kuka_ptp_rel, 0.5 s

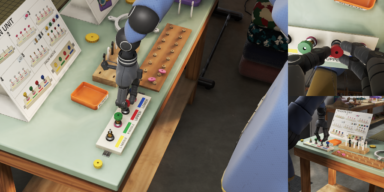R joints 136 3 -124 119 -42 27 -84, 566 111 930, 0 0 -100, 30 -96 0, 16, tips 0 -21 176, 15 18 178, -15 16 177. Torso joints 544. Base. Camera -86 1071 2071, 37 -62 -69, -82 -56 6

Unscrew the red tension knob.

PTP_REL {A1 3.98, A2 -2.63, A3 -4.73, A4 0.44, A5 7.37, A6 0.84, A7 -51.29}
GRIP(1.1)
